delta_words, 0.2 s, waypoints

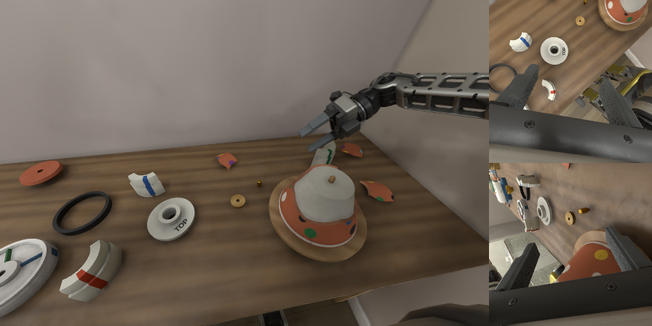R 175 276 373, -79 59 -18, 51 79 33, 86. L -255 26 91, 38 85 38, 71 0 -71, 79. Base. Head -10 44. Camera 432, 0 69 72, 100 0 0

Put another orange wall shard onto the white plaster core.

R left 21 down 4 away 8 tipaway 4 ccw 1 tipright 3 L right 0 B500500500 E500500
